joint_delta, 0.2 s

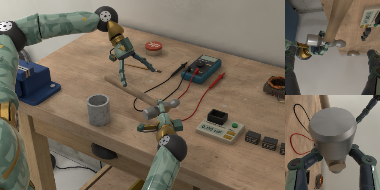R joints 62 -9 -53 68 100 -36 -56, 434 263 1013, 4 100 -3, -1 3 100, 11, tips 0 -10 95, 0 12 96. L joints 3 108 6 91 -36 68 28, 397 343 1067, 38 -57 -73, 84 54 2, 83, tips 0 50 96, 0 -49 97. Torso joints 329. Camera 233 -713 1691, 14 83 -54, 98 -18 -3

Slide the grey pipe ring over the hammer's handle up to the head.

R500505509497510491492489t500528478i500462463 L731495287567457456574500t500500500i500500500
